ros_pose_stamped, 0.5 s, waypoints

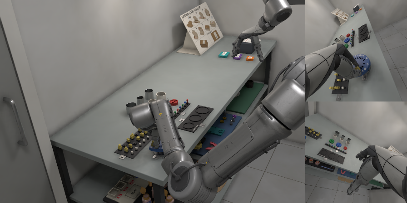R 515 -249 308, 0 0 -100, 100 0 0, 104, tips 9 -10 133, 25 112 135, 7 113 135, -11 113 131. L 640 196 61, 2 -4 -100, -53 85 -4, 4, tips 16 -35 135, 17 -64 136, 7 -48 70, -11 -45 62. Base. Camera -137 938 843, 64 -60 -48, -72 -69 -8
right_pose: {position: {x: 0.5148, y: -0.2489, z: 0.3084}, orientation: {x: -0.707, y: -0.707, z: 0.001, w: 0.001}}
right_gripper: {position: 0.1037}
right_thumb: {thumb_x: 0.0088, thumb_y: -0.0100, thumb_z: 0.1331}
right_index: {index_x: 0.0249, index_y: 0.1122, index_z: 0.1349}
right_middle: {middle_x: 0.0065, middle_y: 0.1127, middle_z: 0.1353}
right_ring: {ring_x: -0.0114, ring_y: 0.1131, ring_z: 0.1313}
left_pose: {position: {x: 0.6404, y: 0.1962, z: 0.0613}, orientation: {x: -0.274, y: 0.961, z: -0.021, w: 0.004}}
left_gripper: {position: 0.0045}
left_thumb: {thumb_x: 0.0160, thumb_y: -0.0353, thumb_z: 0.1347}
left_index: {index_x: 0.0170, index_y: -0.0636, index_z: 0.1364}
left_middle: {middle_x: 0.0071, middle_y: -0.0484, middle_z: 0.0697}
left_ring: {ring_x: -0.0109, ring_y: -0.0453, ring_z: 0.0625}
base: {forward: 0.0000, left: 0.0000, turn_left: 0.000}

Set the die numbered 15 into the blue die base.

right_pose: {position: {x: 0.5147, y: -0.2489, z: 0.3085}, orientation: {x: -0.707, y: -0.707, z: 0.001, w: 0.000}}
left_pose: {position: {x: 0.6404, y: 0.1961, z: 0.0612}, orientation: {x: -0.274, y: 0.961, z: -0.022, w: 0.004}}
left_gripper: {position: 0.0121}
left_thumb: {thumb_x: 0.0150, thumb_y: -0.0301, thumb_z: 0.1346}
left_index: {index_x: 0.0160, index_y: -0.0696, index_z: 0.1358}
left_middle: {middle_x: 0.0071, middle_y: -0.0469, middle_z: 0.0732}
left_ring: {ring_x: -0.0109, ring_y: -0.0443, ring_z: 0.0675}
base: {forward: 0.0000, left: 0.0001, turn_left: 0.000}
